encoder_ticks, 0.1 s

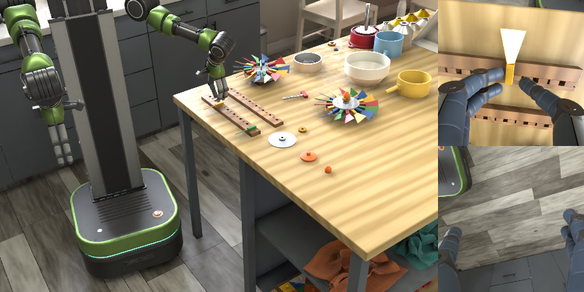R joints -4 55 20 3 -115 5, 659 -172 1046, 0 0 -100, 100 0 0, 126, tips 0 -75 146, 12 74 147, -12 74 147. L joints 42 -7 83 -18 -108 -31, 266 426 859, 7 2 -100, -98 -20 -7, 20, tips 0 19 145, 12 -18 146, -12 -18 147. Torso joints 837. Base. Camera 1911 -129 1810, -78 26 -56, 35 93 -6
1999,2672,2279,2082,738,2100,126,0,-75,146,12,74,147,-12,74,147,2531,1974,2997,1841,823,1691,20,0,19,145,12,-18,146,-12,-18,147,837,0,0,2048

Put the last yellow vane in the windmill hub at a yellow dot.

1999,2673,2277,2082,740,2100,126,0,-75,146,12,74,147,-12,74,147,2529,1985,2966,1844,842,1699,20,0,19,145,12,-18,146,-12,-18,147,837,0,0,2048
